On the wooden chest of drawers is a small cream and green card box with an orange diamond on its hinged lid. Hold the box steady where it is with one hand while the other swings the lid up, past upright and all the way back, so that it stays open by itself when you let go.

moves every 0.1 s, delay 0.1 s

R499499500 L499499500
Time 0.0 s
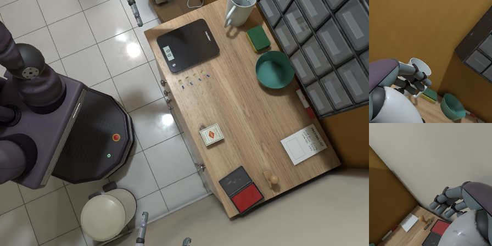C581 R486681204549533581585500448114t515476637i521609641m504609641r487610636l472611618e360625196 L476683367568530433430500429114t515524637i521391641m504391641r487390636l472389618e362611350

Lt508495502i500496499m500499500
Lt538472503i502482494m500491500r500495499l500499500
Lt565435490i503471487m500467495r498482496l497494496
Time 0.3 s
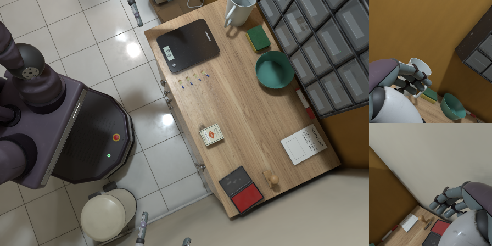C581 R487681204549533581585500448114t515476637i521609641m504609641r487610636l472611618e360625196 L476683367568530433430499429114t517523638i521390640m504390641r487390636l472389618e362611350

Lt559404465i505461476m500459490r497467489l494487491
Lt514396447i503475483m500456478r496464484l489479483
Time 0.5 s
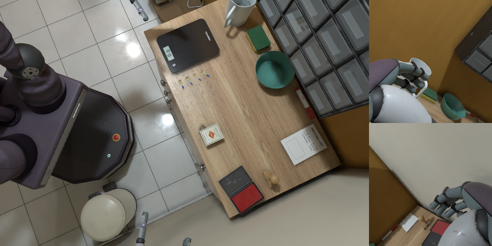C581 R487681204549533581585500448114t515476637i521609641m504609641r487610636l472611618e360625196 L476683367568530433430499429106t558494639i523372634m504376640r487382635l471389618e362611350

Lt481425458i502488489m500474483r497474484l490479481
Lt475462478i501494493m500490491r498487489l494491491
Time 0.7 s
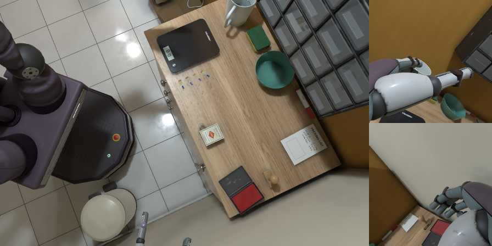C581 R487681204549533581585500448114t515476637i521609641m504609641r487610636l472611618e360625196 L476683367568530433430499429061t589422606i526348618m504344629r484355625l466378611e362611350

Lt486488494i501497497m500502501r499493493l498497496
Lt492502506i502508508m500540523r500511509l499501501
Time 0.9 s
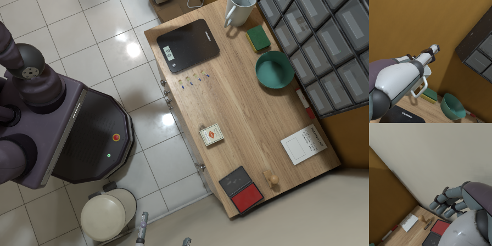C581 R487681204549533581585500448114t515476637i521609641m504609641r487610636l472611618e360625196 L476683367568530433430499429033t569386585i526345615m504333620r483344616l460368602e362611350

Lt490513515i503522519m501606514r503568526l502531516
Lt483520518i503528521m502626458r508620494l512583505
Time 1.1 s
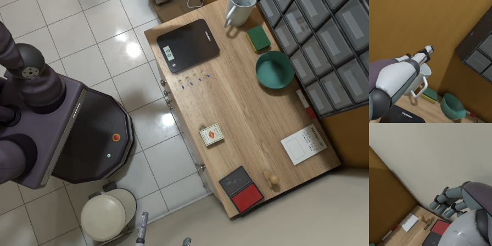C581 R487681204549533581585500448114t515476637i521609641m504609641r487610636l472611618e360625196 L476683367568530433430499429024t563385586i527346616m504346629r482344616l460371604e362611350

Lt474521513i501527516m501582424r508605439l518595462
Lt482513505i500518509r507550425l514558439
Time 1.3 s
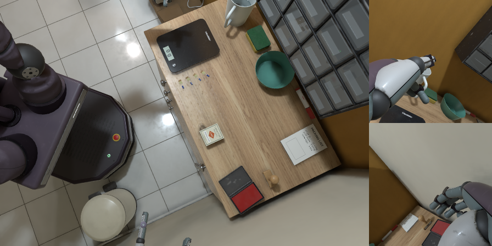C581 R487681204549533581585500448114t515476637i521609641m504609641r487610636l472611618e360625196 L476683367568530433430499429000t554397600i530365631m505446628r484421637l465413622e362611350

Lt490505500l506513453
Lt499503501m500500497
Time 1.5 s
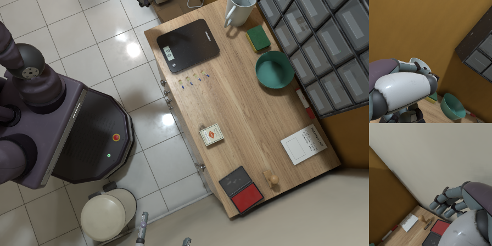C581 R487681204549533581585500448114t515476637i521609641m504609641r487610636l472611618e360625196 L476683367568530433430499429000t536408605i530380639m505470573r492472575l477472575e362611350

Lm500499497r500500496l500499494
Rm500498500 Lt500503501m500499498r500500498l500499498
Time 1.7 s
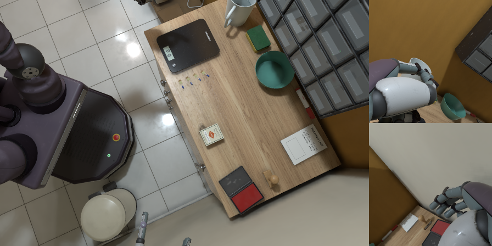C581 R487681204549533581585500448114t515476637i521609641m504609641r487610636l472611618e360625196 L476683367568530433430500429000t535410605i530382640m505470569r491471562l478470558e362611350

Ri498500500m500476498r500488501l500497502 Lt500501500
Ri496500500m501444479r501451491l498472508 Lt499501500
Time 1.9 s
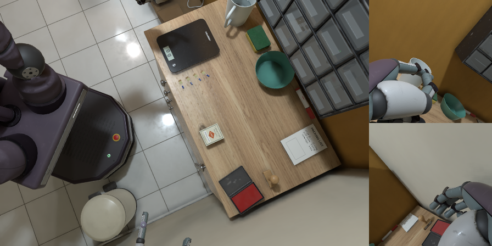C581 R487681204549533581585500448114t515476637i521609641m504609641r487610636l472611618e360625196 L476683367568530433430500429000t535411606i530382640m505469567r491471561l478470557e362611350

Ri495500500m502435453r502430464l501433494
Ri496500500m502458448r503443438l505426459
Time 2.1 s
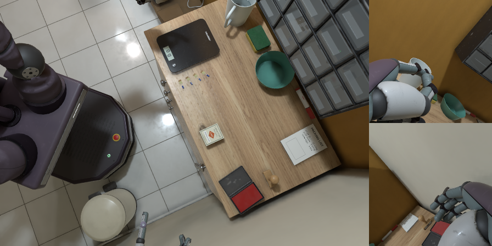C581 R487681204549533581585500448103t515476637i519609641m504578635r488588636l471601623e360625196 L476683367568530433430500429000t535411606i530382640m505469567r491471561l478470557e362611350

Rm502484465r502474453l506459441
Rl504490458
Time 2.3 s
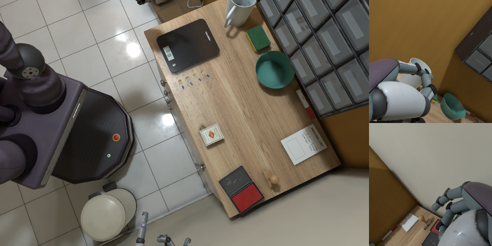C581 R487681204549533581585500448084t515475637i516609641m506538595r490536597l473540608e360625196 L476683367568530433430500429000t534412606i530382640m505469567r491471561l478470557e362611350

Rm500499495r501500492l502501484
Rt500501500i500499500r500501494l501501494
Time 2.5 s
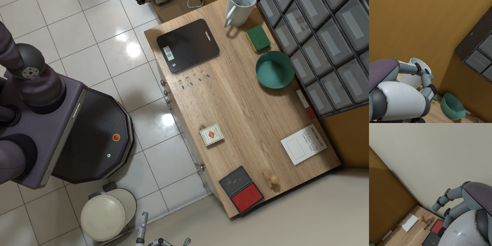C581 R486681204549533581585500448082t515475637i515609641m507535582r491531576l477531569e360625196 L476683367568530433430500429000t534412606i530382640m505469567r491471561l478470557e362611350

R500502506499501501500t500511502i500488500 L501503496503502499500
R502507515498503502500t500514502i500488500 L505509490507506498500
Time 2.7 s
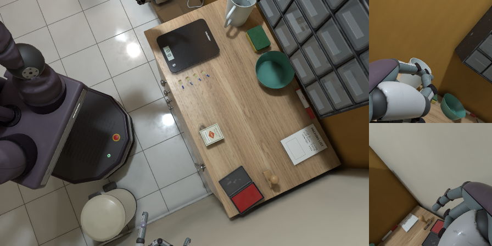C581 R487681204549533581585500448082t515475637i515609641m506535580r491532572l478531565e360625196 L476683367568530433430499429000t534412606i530382640m505469567r491471561l478470557e362611350

R506514529496506504500t500513502i500488500 L510517481512511497500
R510519539494509506500t500504502i500497500r500500499l500500499 L515524473517515496500
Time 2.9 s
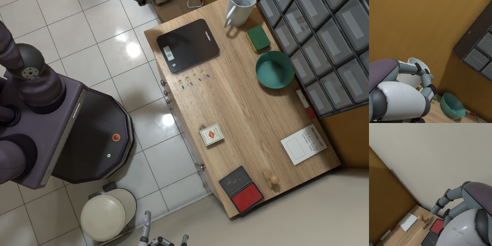C581 R487682206550535580585501447068t515484639i515599641m506535580r491532571l478532563e360624197 L477685366566532432428503431000t534412606i530382640m505469567r491471561l478470557e364612352

R512523546493510507500t500514504i500485501m500500497r500501497l500500497 L518528468520518495500
R512524548493510508500t500501498i500498500m501500500r501500500l500500499 L519530467521519495500
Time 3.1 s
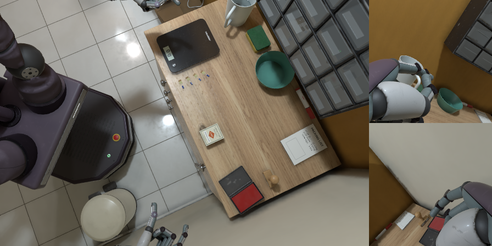C581 R489686212552539576582502443060t515490641i515595641m506535580r491532570l478532563e361624199 L479689361561537430422511438000t534412606i530382640m505469567r491471561l478470557e368612355

R510523544494509507500t500504500i501486499m500500499r500500499l500500499 L517527470519517495500
R507518536495508506500t500494497i500506499m500500502r500499502l500500502e513500511 L514521474516514496500
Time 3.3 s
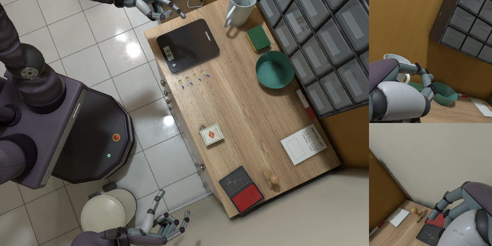C581 R493692222556546569577503436052t515495641i515589641m507535579r491532569l478532561e364623201 L484697353552547428414523454000t534412606i530382640m505469567r491471561l478470557e378615360

R505515528496507505500r500500501e514496520 L510517479513511497500
R505513526496506504500m500500501e515492533 L509515481512510497500
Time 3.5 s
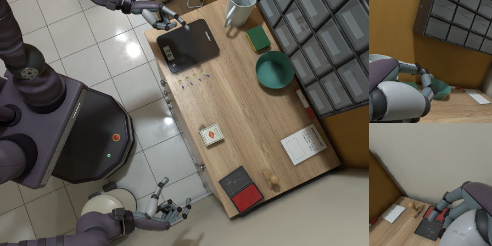C581 R494695227557549566574504433050t515495641i515584641m507535579r491532569l478532561e365623202 L486700350548551429412528461000t534412606i530382640m505469567r491471561l478470557e380615361

R507513526496505504500e517491543 L509515481512510497500
R508513526496506504500e517492550 L510516480512511497500
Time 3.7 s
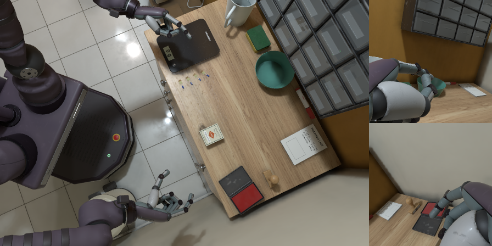C581 R495698232558552563571505430058t515491639i515593640m507535580r491532570l478532563e367622208 L487703346544556430410533470000t534412606i530382640m505469567r491471561l478470557e383616362

R508513528496506504500 L511517478513511497500
R508515531495508504500 L512519476514512497500
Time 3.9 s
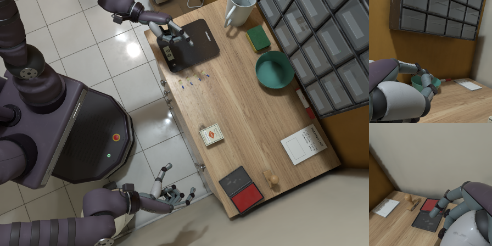C581 R497701237558556559569505428058t515491639i515593640m507535580r491532570l478532563e371620216 L489707343540561432409536479000t534412606i530382640m505469567r491471561l478470557e387617363

R510518537494509505500 L514523471517515496500
R512520543493510506500 L516526467519517495500
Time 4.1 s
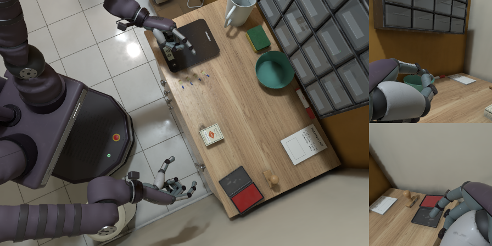C581 R498704242559559555566505425058t515491639i515593640m507535580r491532570l478532563e374620227 L491711339537566434409539489000t534412606i530382640m505469567r491471561l478470557e391619364

R513522546493510507500 L518529465521518495500
R513523548493511508500e517520570 L518529463522518495500
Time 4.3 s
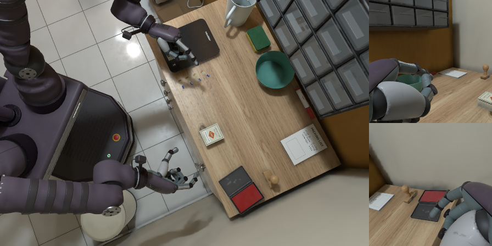C581 R501708249559564549561504421058t515491639i515593640m507535580r491532570l478532563e377620242 L494716333532572439410543504000t534412606i530382640m505469567r491471561l478470557e396621365

R513525549493511508500e518524558 L518529462522519494500
R513524547493511507500e518527547 L517529463521518495500
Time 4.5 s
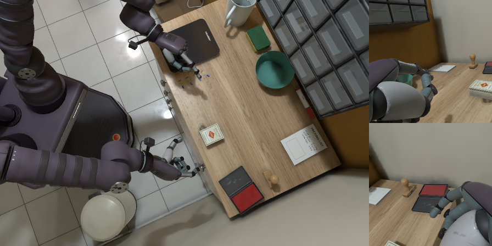C581 R504714260559570541554504416058t515491639i515593640m507535580r491532570l478532563e382626259 L498724325526581447413544524000t534412606i530382640m505469567r491471561l478470557e405625365

R512523543493510506500e519527535 L515527466520517495500
R510519537494509505500e518525525 L513522470517514496500
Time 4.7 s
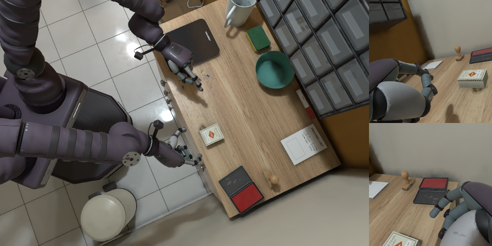C581 R506717266558573536550503413058t515491639i515593640m507535580r491532570l478532563e383628264 L501728321524585453417543536000t534412606i530382640m505469567r491471561l478470557e408626364

R507514529496507504500e515521518 L510516476513511496500
R505511520497505503500 L507512484509508497500
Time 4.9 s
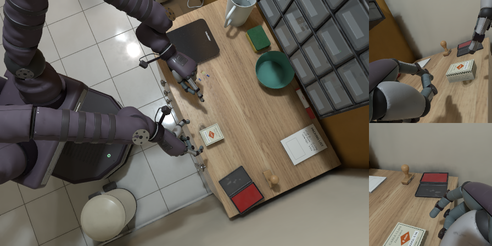C581 R508721273557577529545501410058t515491639i515593640m507535580r491532570l478532563e387633269 L503733315522589461423540549000t534412606i530382640m505469567r491471561l478470557e413628362

hold
L500501496
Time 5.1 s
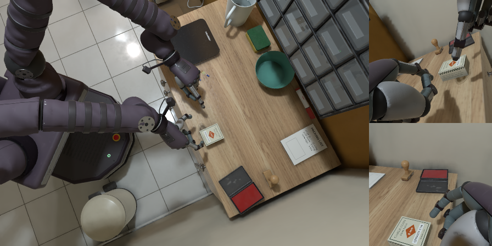C581 R510724278556579525541500409058t515491639i515593640m507535580r491532570l478532563e389637272 L505736312522592466427538557000t534412606i530382640m505469567r491471561l478470557e417630361

R499499500 L498499499501500500500
hold
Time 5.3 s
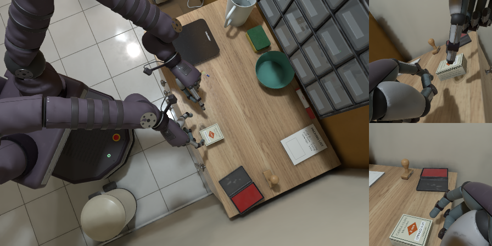C581 R510725278556579525540500409058t515491639i515593640m507535580r491532570l478532563e389637272 L505737312522592467427538557000t534412606i530382640m505469567r491471561l478470557e417630361

hold
hold
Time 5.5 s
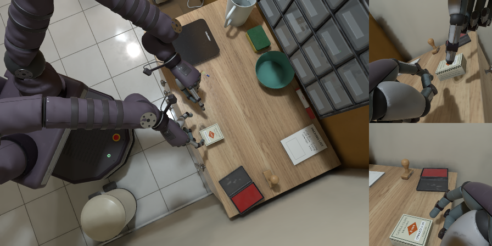C581 R510725278556579525540500409058t515491639i515593640m507535580r491532570l478532563e389637272 L505737312522592467427538558000t534412606i530382640m505469567r491471561l478470557e417630360

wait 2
R498498499 L498498499
hold
R498497499
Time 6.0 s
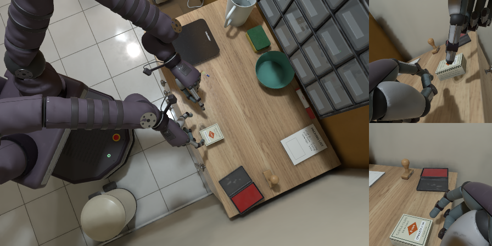C581 R510724278556579525541500409058t515491639i515593640m507535580r491532570l478532563e389637272 L505736312522592467427537558000t534412606i530382640m505469567r491471561l478470557e417630360

R498498499
hold
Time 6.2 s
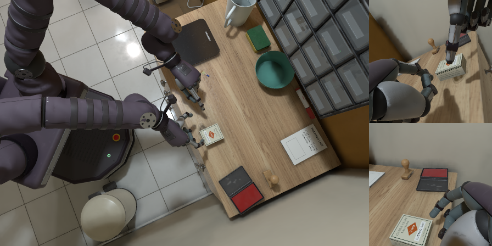C581 R509724278556579525541500409058t515491639i515593640m507535580r491532570l478532563e389637272 L505736312522592467427537558000t534412606i530382640m505469567r491471561l478470557e417630360

hold
R502502494 L499500497
R505507488 L499502494
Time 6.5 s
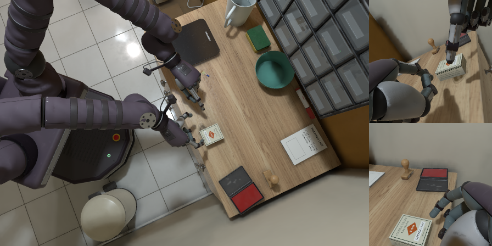C581 R509724278556579525541500409058t515491639i515593640m507535580r491532570l478532563e389636272 L505736312522592467427537558000t534412606i530382640m505469567r491471561l478470557e417630360

R509514483 L499505490
R511519482 L499507488
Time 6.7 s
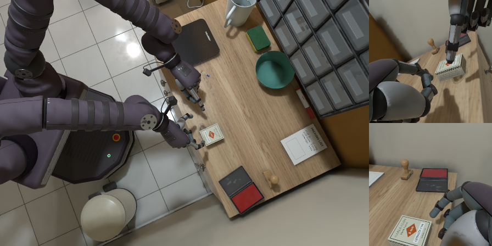C581 R510725276556579525541500409058t515491639i515593640m507535580r491532570l478532563e390637271 L505737311522592467427538558000t534412606i530382640m505469567r491471561l478470557e417630360

R512522484 L499508487
R511522488 L500508487
